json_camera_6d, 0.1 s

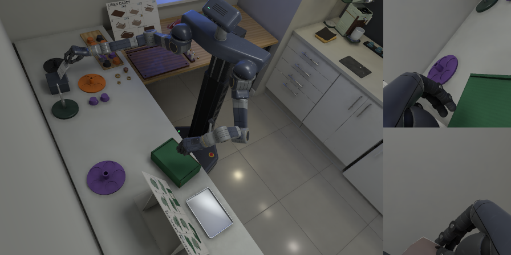R -744 -396 1599, -79 59 17, -41 -30 -86, 0, tips 15 38 124, 24 49 125, 6 51 124, -10 41 57, -22 42 52. L -35 121 1366, -33 57 75, 94 16 29, 21, tips 15 -29 125, 24 -65 125, 6 -65 125, -10 -40 66, -21 -39 59. Base. Camera 1334, 16 -59 -79
{"right": {"position": [-0.744, -0.396, 1.599], "rotation": [0.456, 0.752, -0.477, -0.410, -0.299, -0.862], "gripper": 0.000, "thumb": [0.015, 0.038, 0.124], "index": [0.024, 0.049, 0.125], "middle": [0.006, 0.051, 0.124], "ring": [-0.010, 0.041, 0.057], "little": [-0.022, 0.042, 0.052]}, "left": {"position": [-0.035, 0.121, 1.366], "rotation": [-0.049, -0.804, 0.592, 0.942, 0.159, 0.295], "gripper": 0.021, "thumb": [0.015, -0.029, 0.125], "index": [0.024, -0.065, 0.125], "middle": [0.006, -0.065, 0.125], "ring": [-0.010, -0.040, 0.066], "little": [-0.021, -0.039, 0.059]}, "base": [0.000, 0.000, 0.000]}

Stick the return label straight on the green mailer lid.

{"right": {"position": [-0.742, -0.397, 1.599], "rotation": [0.456, 0.752, -0.477, -0.409, -0.299, -0.862], "gripper": 0.000, "thumb": [0.017, 0.047, 0.121], "index": [0.022, 0.043, 0.123], "middle": [0.006, 0.047, 0.122], "ring": [-0.010, 0.042, 0.056], "little": [-0.021, 0.041, 0.052]}, "left": {"position": [-0.035, 0.121, 1.366], "rotation": [-0.049, -0.805, 0.591, 0.942, 0.160, 0.296], "gripper": 0.021, "thumb": [0.015, -0.029, 0.125], "index": [0.024, -0.065, 0.125], "middle": [0.006, -0.065, 0.125], "ring": [-0.010, -0.040, 0.065], "little": [-0.021, -0.039, 0.059]}, "base": [0.000, 0.000, 0.000]}
